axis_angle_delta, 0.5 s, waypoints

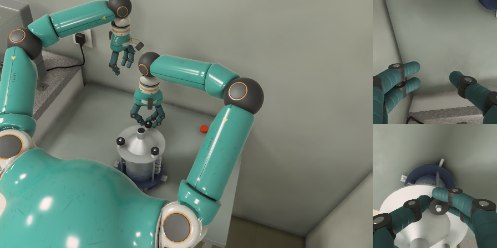R 416 17 200, -4 0 -100, 52 -86 -2, 10, tips 0 -14 144, 12 5 143, -12 22 147. L 562 187 263, 0 0 -100, -100 9 0, 37, tips 0 28 146, 12 -27 146, -12 -26 146. Base. Camera -238 -270 999, 65 15 -74, 35 -93 12

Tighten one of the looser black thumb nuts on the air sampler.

right position: -0.4 -0.4 0.1; rotation: -0.04 0.03 -1.00 18.0; gripper: 0.0; thumb: 0.0 2.8 -1.6; index: 0.0 -0.7 -0.4; middle: 0.0 -2.9 -1.2
left position: -0.2 -0.1 0.1; rotation: 0.34 -0.93 0.10 0.1; gripper: 3.7; thumb: 0.0 0.0 0.0; index: 0.0 0.0 0.0; middle: 0.0 0.0 0.0
base: 0.0 0.0 0.0
